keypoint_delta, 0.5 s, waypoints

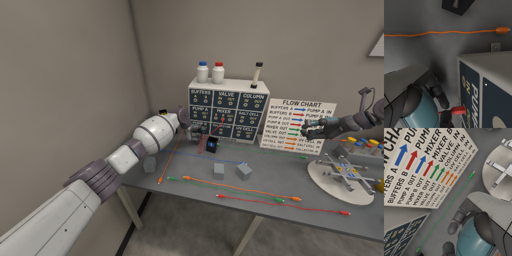R 487 371 509, -89 32 33, 42 87 27, 7, tips 24 39 133, 26 78 136, 8 54 93. L 77 556 716, 88 37 31, 37 -93 6, 0, tips 24 -45 132, 27 -71 134, 9 -54 88. Base. Camera 1414, 0 58 82, 100 0 0

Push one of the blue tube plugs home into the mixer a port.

R500500500498496499502504502t500499500i500500500m500500499 L500500500502494500497506500t501506501i499493501m500499504 B500500500
